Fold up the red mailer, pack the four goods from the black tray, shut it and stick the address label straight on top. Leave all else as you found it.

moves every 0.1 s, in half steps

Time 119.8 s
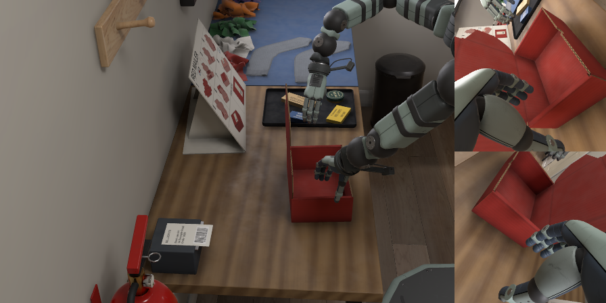C534 R553744654496600501466499406063t513502605i518578606m503579605r489579602e615678713 L552741560480598501525506403069t512502605i517420606m503420605r490419602e602642506

R495506595497518487500 L499488486510476474500
R494512600501516494500 L499488486512476476500
R494516600502516499500 L499488486512476476500
R494518603503518500500 L497490487513476475500
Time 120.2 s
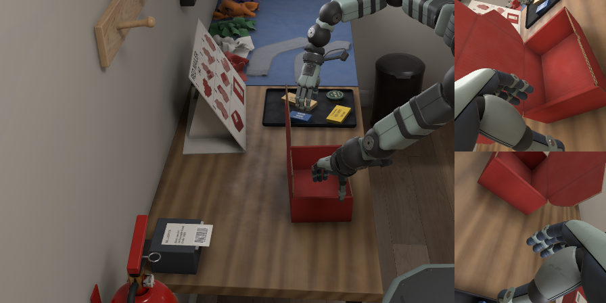C534 R551747676501600500454500411066t512500604i518579605m503579605r489579602e621679717 L552739557498600507543507410069t512502605i517420606m503420605r490419602e603642503

R493520606503518500500 L499492488515476473500
R493522606500516500500 L499492488513478477500
R495524605500516500500 L500496490507486487500
R495524605501516502500e496514501
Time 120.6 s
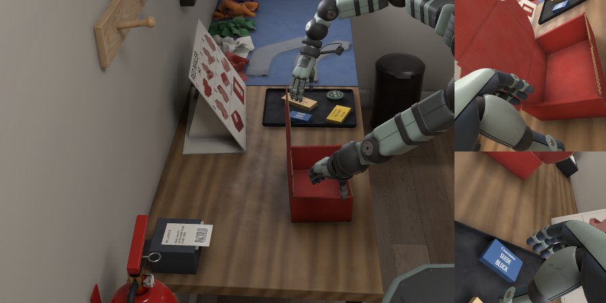C534 R549752699501600500444500417066t512500604i518579605m503579605r489579602e625680718 L552738556510598516555507417069t512502605i517420606m503420605r490419602e605645500

R492522605501516502500e484514495
R494522598500514500500e473512488 L503498500500500500500
R496512561501510502500
R500504520501504502500
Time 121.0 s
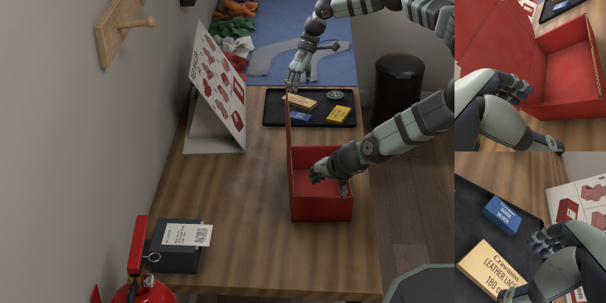C534 R548756716500600500437500423066t512500604i518579605m503579605r489579602e622683717 L552737556511598516556507417069t512502605i517420606m503420605r490419602e605645500

hold
hold
hold
hold
L502500496
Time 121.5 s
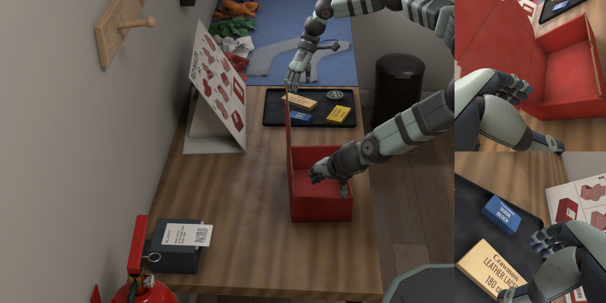C534 R548756716500600500437500423066t512500604i518579605m503579605r489579602e622683717 L552737556510598516555507417069t512502605i517420606m503420605r490419602e605645500

hold
L502500496
hold
hold
hold
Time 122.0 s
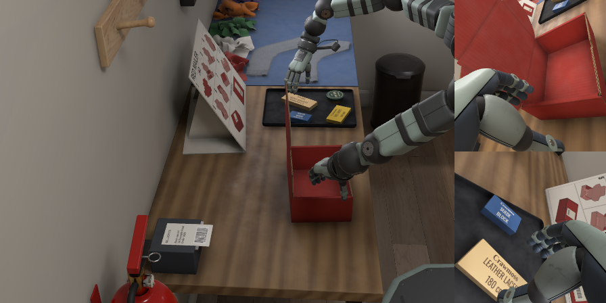C534 R548756716500600500437500423066t512500604i518579605m503579605r489579602e622683717 L552738555510598516555507417069t512502605i517420606m503420605r490419602e605645500

R497528500500498500500
R491556502500496500500t500503500i500499500m500498500r500499500
R494562502t500506500i500495500m500495500r500495500
R500552500t500506500m500495500
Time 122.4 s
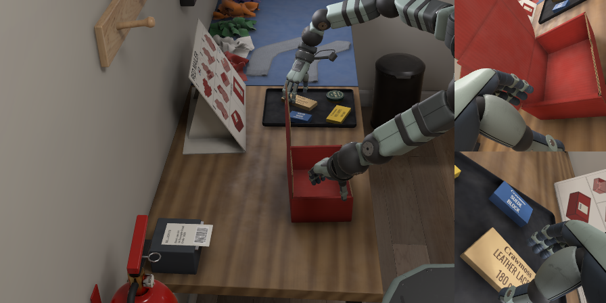C534 R546767716500600500438500421059t513504604i517576605m503576605r489577602e617687715 L552738555511598516556507417069t512502605i517420606m503420605r490419602e605645500

R502536499t500506500i500496500m500495500r500495500
R503520498i500495500m500495500r500495500
Rt500504500i500498500m500499500
Rt500509500i500495500m500498500
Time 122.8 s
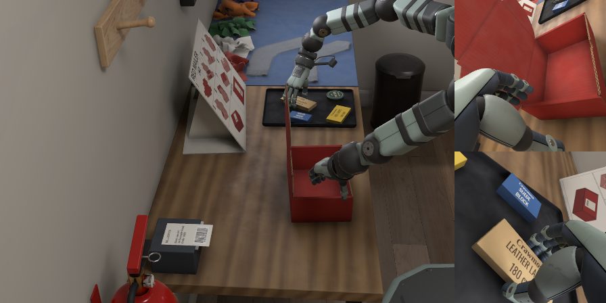C534 R546771716500600500438499422050t513509604i517572605m503572605r489571602e616690714 L552738555510598516555507417069t513502605i517420606m503420605r490419602e605645500

Rt501515499i500492500m500496500
Rt501511499i500493500r500495500
Rt501511498i500491499m500495499r500494500
R503502500m500495499r500496500
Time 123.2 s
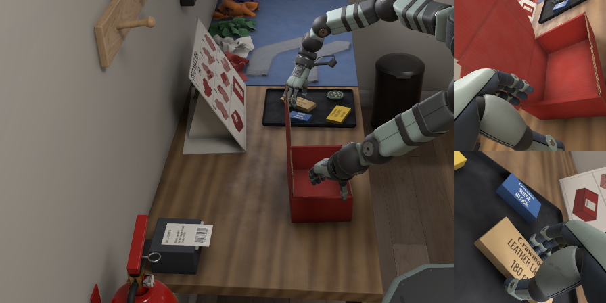C534 R546771716499600500438499422044t514513604i517570605m503570605r489569602e616690714 L552738555510598516555507417069t512502605i517420606m503420605r490419602e605645500

Rt500513498i500490499m500494499r500499500
Rr500499500
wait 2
R503500500
hold
R502498499
hold
Rt499514498
hold
R502492499
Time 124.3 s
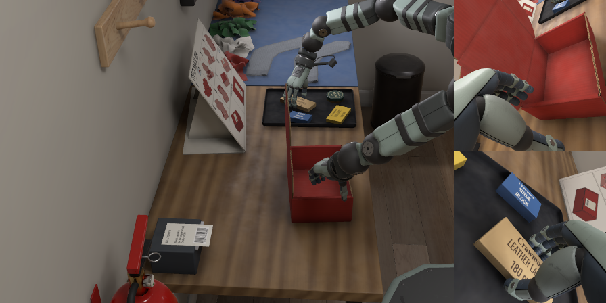C534 R546771716500600500438500422043t513513604i518569605m503569605r489569602e616689714 L552738555510598516555507417069t512502605i517420606m503420605r490419602e605645500

R502460499
R502428493
R506428468500494500500
R510448437500486500500
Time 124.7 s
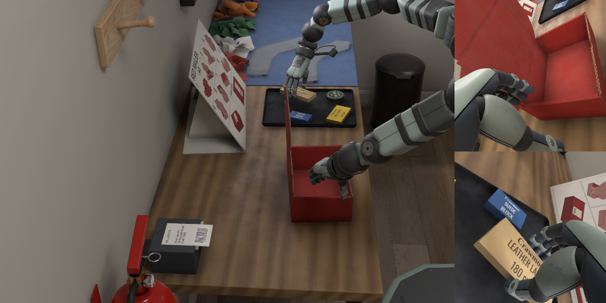C534 R547760713500600500439500421043t512513604i518569605m503569605r489569602e619683716 L552738555510598516555507417069t512502605i517420606m503420605r490419602e605645500

R507460414500480500500e507488502
R507464401500478500500
R509468394500476500500
R509468390500474500500
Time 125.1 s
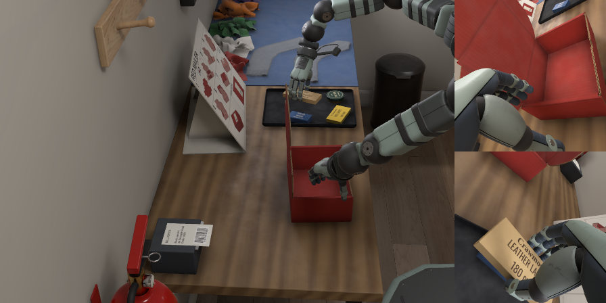C534 R548752693499600500453500412043t512513604i518569605m503569605r489569602e621680717 L552738555510598516555507417069t512502605i517420606m503420605r490419602e605645500

R509470387500474500500
R509474387499476498500
R507476388499476498500
R506478390500476500500e458496475
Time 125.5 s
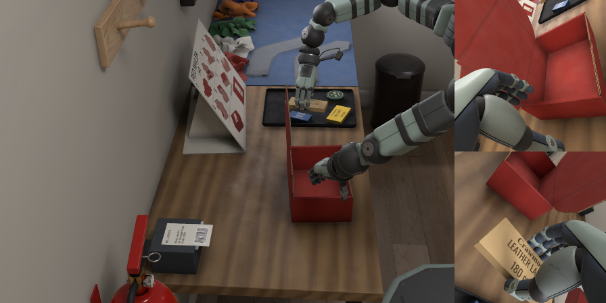C534 R550747669500600500470500405043t512513604i518569605m503569605r489569602e616677714 L552738555510598516555507417069t512502605i517420606m503420605r490419602e605645500

R505482388498478501500
R505488388498478501500
R497492388500480500500
R495496388500482500500
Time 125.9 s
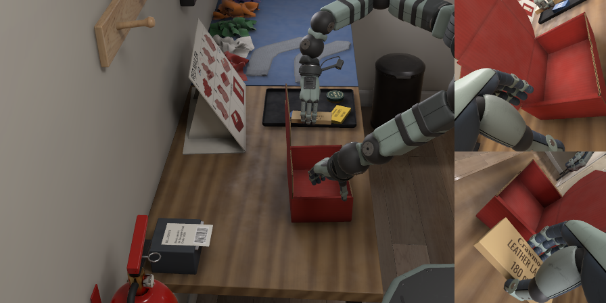C534 R550744645500600500486500401043t512513604i518569605m503569605r489569602e605676706 L552738555510598516555507417069t513502605i517420606m503420605r490419602e605645500

R493498386500484500500e438502439
R493498389500486500500e440506432
R492502395498490501500e447508435
R496508400498494501500e454510437
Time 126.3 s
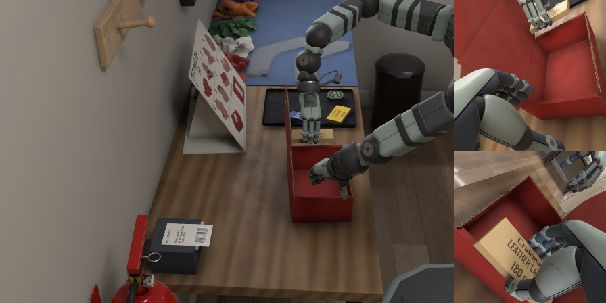C534 R548744621500600500496500400043t512513604i518569605m503569605r489569602e593677692 L552738555510598516555507417069t512502605i517420606m503420605r490419602e605645500

R496514407e460514438
R498516418e467516437
R501510452
R502504483
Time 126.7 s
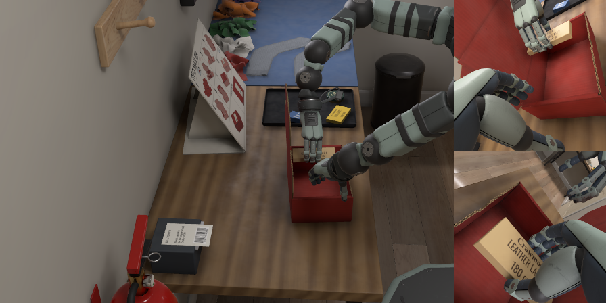C534 R548747604500600500497500400043t512513604i518569605m503569605r489569602e586679681 L552738555510598516555507417069t512502605i517420606m503420605r490419602e605645500

hold
hold
hold
hold
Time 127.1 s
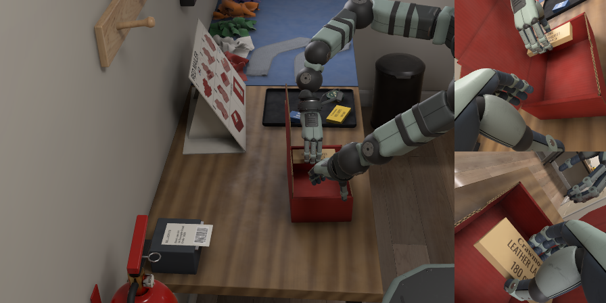C534 R548748604500600500497500400043t512513604i518569605m503569605r489569602e586679681 L552738555510598516555507417069t512502605i517420606m503420605r490419602e605645500

R502496503
R504496505
hold
hold
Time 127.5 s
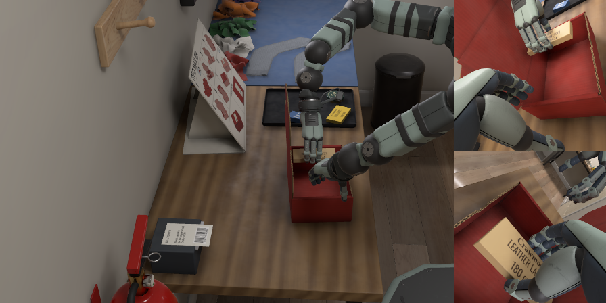C534 R548747605500600500497500400043t512513604i518569605m503569605r489569602e586679681 L552738555510598516555507417069t512502605i517420606m503420605r490419602e605645500

hold
R504538499
R508578497
R510596497
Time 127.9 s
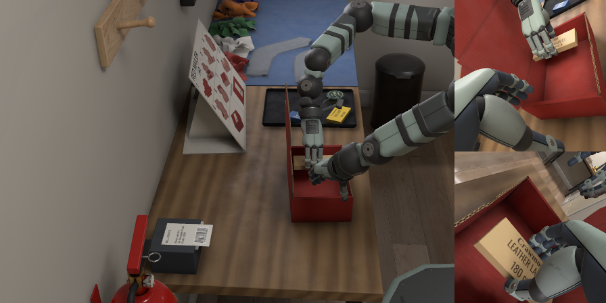C534 R548756604500600500497500400043t512513604i518569605m503569605r489569602e586683680 L552738555510598516555507417069t512502605i517420606m503420605r490419602e605645500

R509588498
R509564498
R506538501501498502500t500511499i500494500m500497500e501528492
Rt500504500i500498500m500499500r500499500
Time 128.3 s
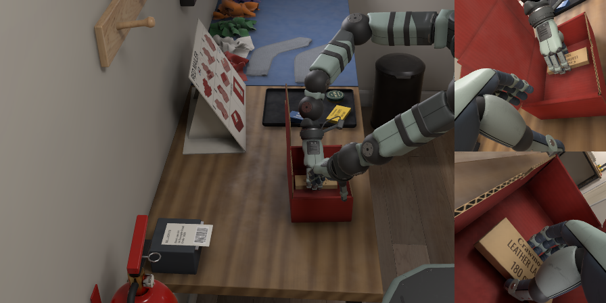C534 R549770603500600500498500400043t512513604i518569605m503569605r489569602e585691678 L552738555510598516555507417069t512502605i517420606m503420605r490419602e605645500

R501502502500500500500t500499500i500501500m500501500r500501500
hold
R503498500i500501500m500501500r500502500
Rt500499500i500501500m500501500
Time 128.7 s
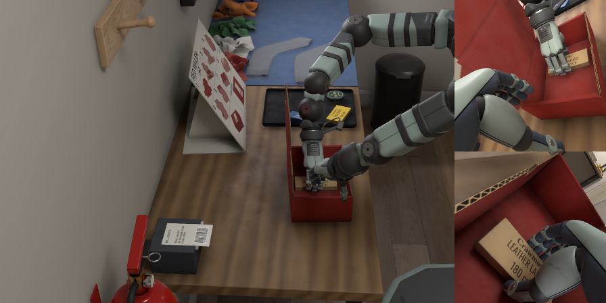C534 R549771604500600500498500400047t512511605i518570605m503570605r489570602e585692678 L552738555510598516555507417069t512502605i517420606m503420605r490419602e605645500

Rt500497500i500503500m500503500r500503500
Rt500492500i500505500m500505500r500505500
Rt500494500i500504500r500503500
Ri500501500m500502500
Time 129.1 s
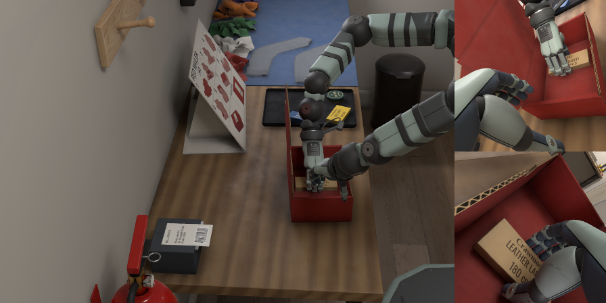C534 R549770603500600500498500400056t512505605i518575605m503575605r489574603e585692678 L552738555510598516555507417069t512502605i517420606m503420605r490419602e605645500

R501490502
R501452502m500499500
R503412500
R503398500
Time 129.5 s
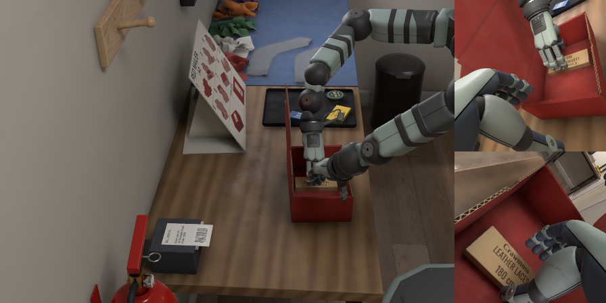C534 R549761604500600500498500400057t512504605i518574605m503574605r489574603e586686680 L552738555511598516555507417069t512502605i517420606m503420605r490419602e605645500

R502410503500502500500t500498500i500502500m500502500r500502500e504456512
R504440522500510500500t500495500i500506500m500505500r500506500
R503470543500518500500t500494500m500506500
R503486563500524500500
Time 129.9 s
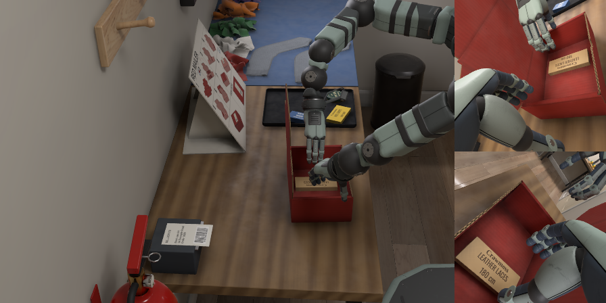C534 R550747608500600501491500400065t512501605i518579605m503578605r489579603e589679686 L552738555510598516555508417069t512502605i517420606m503420605r490419602e605645500

R505490575498530501500
R506492584500534500500
R506494589500536500500e552508568
R506494589500538500500e556510563
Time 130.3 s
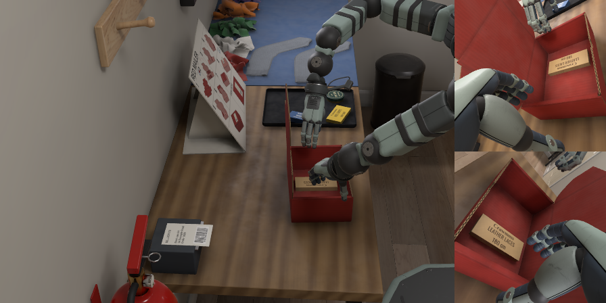C534 R550746625499600500467500406069t512498605i518580605m503580605r489580603e599679700 L552738555510598516555507417069t512502605i517420606m503420605r490419602e605645500

R507496588500538500500e557504554
R507494585500538500500e558502549
R509494584500538500500e557504542
R512496581500538500500
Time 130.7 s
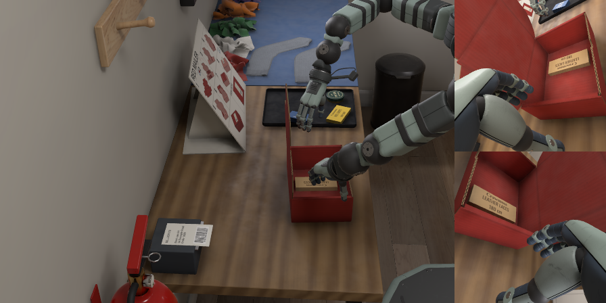C534 R551745644500600500441500419069t512498605i518580605m503580605r489580603e612680712 L552738555510598516555507417069t512502605i517420606m503420605r490419602e605645500

R513496576500538500500
R517498565500538500500
R521500557500536500500
R525504549500536500500
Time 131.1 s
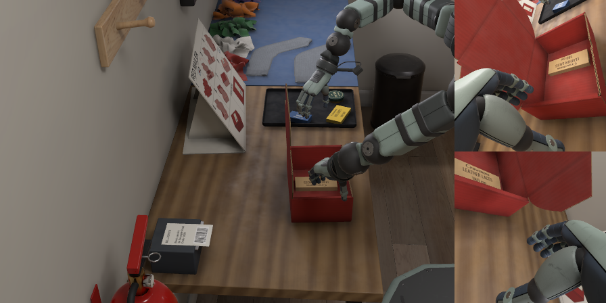C534 R554745659500600500421500439069t512498605i518580605m503580605r489580603e624681718 L552738555510598516555507417069t512502605i517420606m503420605r490419602e605645500

R527506542500536500500
R528508539500538500500
R529508541500538500500
R529508541500536500500
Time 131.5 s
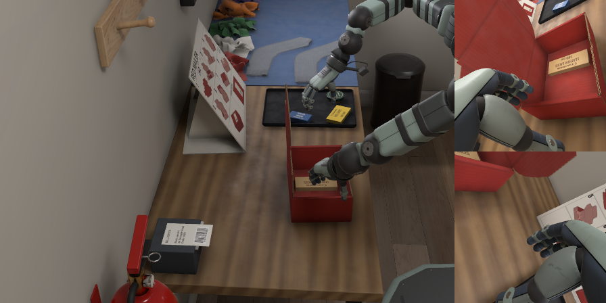C534 R560746669500600500407500464069t512498605i518580605m503580605r489580603e634682722 L552738555510598516555507417069t513502605i517420606m503420605r490419602e605645500

R528510539500536500500
R526510538501538502500
R526510538503538500500
R527512535500536500500
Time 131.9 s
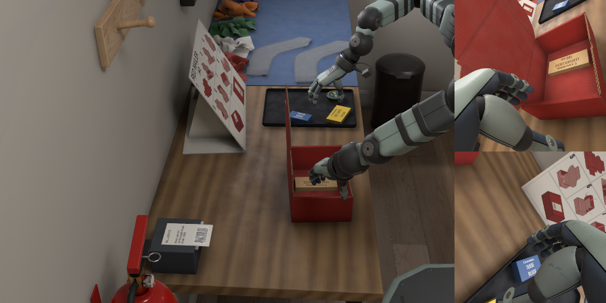C534 R565749677499600500400499491069t512498605i518580605m503580605r489580603e641683723 L552738555510598516555507417069t512502605i517420606m503420605r490419602e605645500

R528512534500536500500
R528512534500536500500
R527514532500536500500
R529516531500538500500
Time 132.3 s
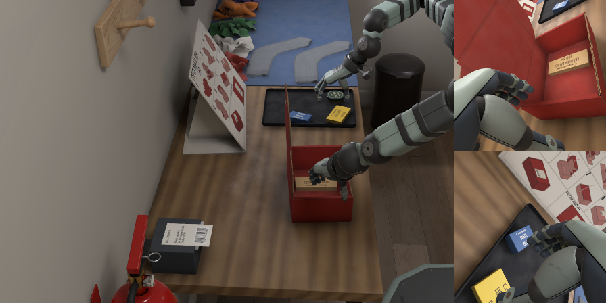C534 R571752685499600500402500518069t512498605i518580605m503580605r489580603e645684724 L552738555510598516555507417069t512502605i517420606m503420605r490419602e605645500

R528514529500538500500
R528514526500536500500
R527514525502534499500
R517508515502522499500
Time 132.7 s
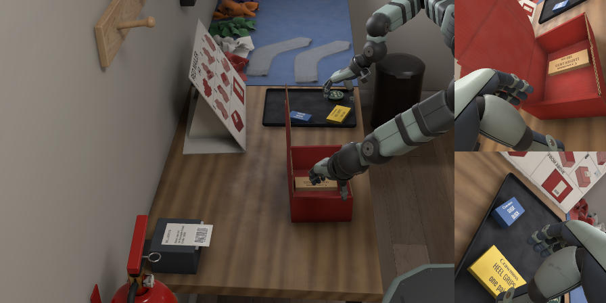C534 R577755691500600500410500544069t512498605i518580605m503580605r489580603e644684724 L552738555510598516555507417069t512502605i517420606m503420605r490419602e605645500

hold
hold
R503498500
hold
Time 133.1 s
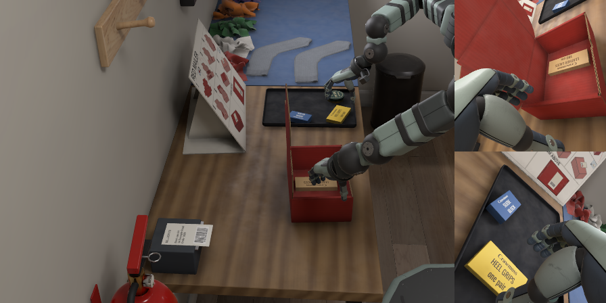C534 R577756692500600500412500547069t512498605i518580605m503580605r489580603e643684724 L552738555510598516555507417069t512502605i517420606m503420605r490419602e605645500

R500504500
R496528508500494500500t500501500
R492554516500490500500i500498500m500498500r500499500
R497560515500492500500t500505500i500495500m500495500r500496500
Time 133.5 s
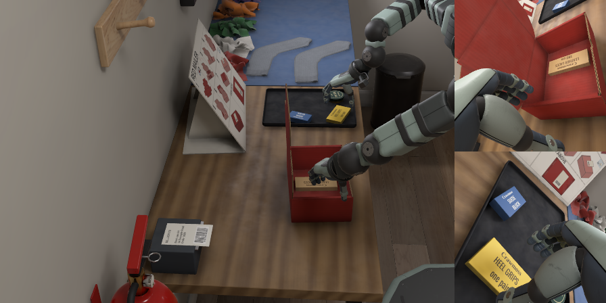C534 R576762693500600500410500544068t512499605i518580605m503580605r489580603e646686724 L552738555510598516555507417069t513502605i517420606m503420605r490419602e605645500

R500552507m500495500
R503538500t500504500i500495500m500495500r500496500
R502522499t500504500i500496500m500496500r500496500
R502508499i500498500m500499500r500496500
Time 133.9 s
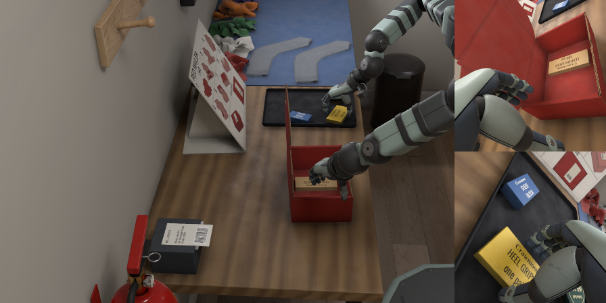C534 R576771694500600500410500543058t512503605i518573605m503574605r489575603e645687724 L552738555510598516555507417069t512502605i517420606m503420605r490419602e605645500

Rt500508500i500496500m500498500
Rt500501500i500499500
Rt500503500i500498500r500497500
Rt500507500i500495500m500496500r500494500
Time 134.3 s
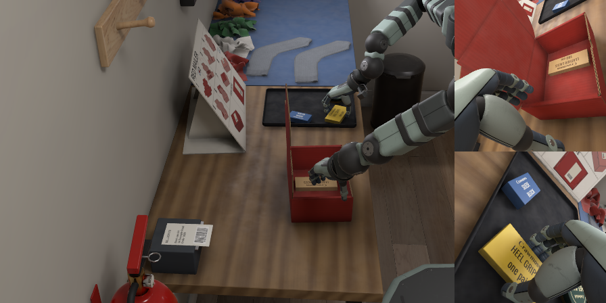C534 R576771694500600500410500543052t512508605i518571605m503572605r489572603e645687724 L552738555510598516555507417069t512502605i517420606m503420605r490419602e605645500

Rt501513499i500492500m500495500r500493500
Rt501514498i500491499m500495499
Rt501514498i500490499m500495499r500498499
Ri500489499m500495499r500497499
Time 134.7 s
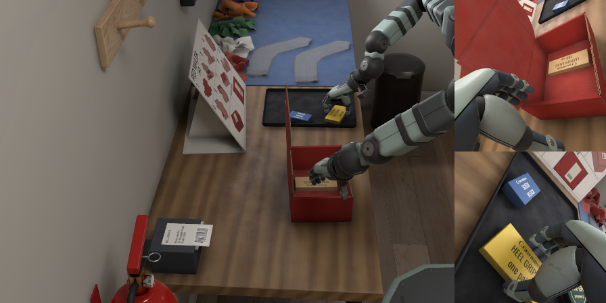C534 R576771694500600500410500543045t513511604i518569605m503569605r489568603e645687724 L552738555510598516555507417069t512502605i517420606m503420605r490419602e605645500

Rt500514498i500490499
Rm500496500r500498500
hold
hold
hold
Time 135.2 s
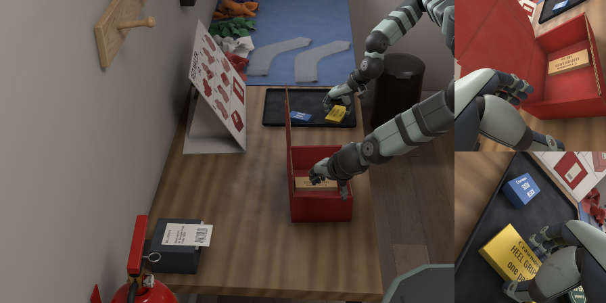C534 R576771694500600500410500543045t513511604i518568605m503568605r489568602e645687724 L552738555510598516555507417069t512502605i517420606m503420605r490419602e605645500

hold
R500500497
hold
hold
hold
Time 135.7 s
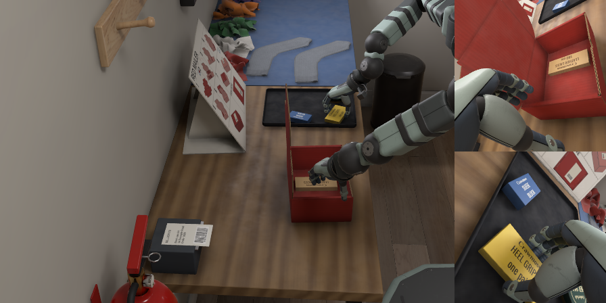C534 R576771694500600500410500543045t513511604i518568605m503568605r489567602e645687724 L552738555510598516555507417069t512502605i517420606m503420605r490419602e605645500

R503462498
R502428496500498500500
R497434492501492502500
R492460486500484500500
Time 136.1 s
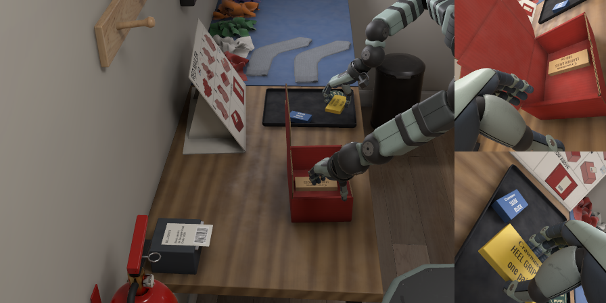C534 R575760693500600500408500539045t513511604i518568605m503568605r489567602e647685724 L552738555510598516555507417069t512502605i517420606m503420605r490419602e605645500

R488474481500478500500
R486478478500474500500
R485480474500470500500
R484480472500468500500
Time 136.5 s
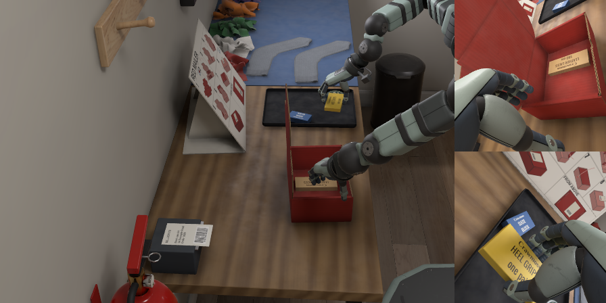C534 R572755688500600500402500519045t513511604i518568605m503568605r489567602e648685724 L552738555510598516555507417069t512502605i517420606m503420605r490419602e605645500

R482480471500466500500
R481480469500466500500
R480482467500464500500
R480484467500462500500
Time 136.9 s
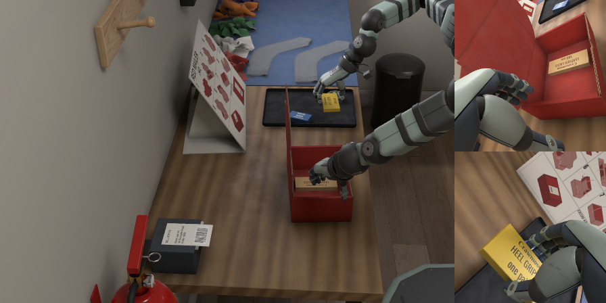C534 R567752681500600500400500492045t513511604i518568605m503568605r489567602e645684724 L552738555510598516555507417069t512502605i517420606m503420605r490419602e605645500

R480484467500462500500
R480484467500464500500
R482486466500464500500
R482488466498462501500e471502495 Le498500501
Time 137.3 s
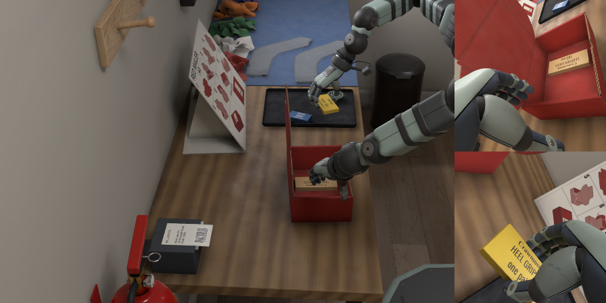C534 R563749674500600500406500465045t513511604i518568605m503568605r489567602e640683723 L552738555510598516555507417069t513502605i517420606m503420605r490419602e605645500

R479488466498462501500t499514498r501498500
R482488466500464500500
R480486465500464500500
R480490465500462500500
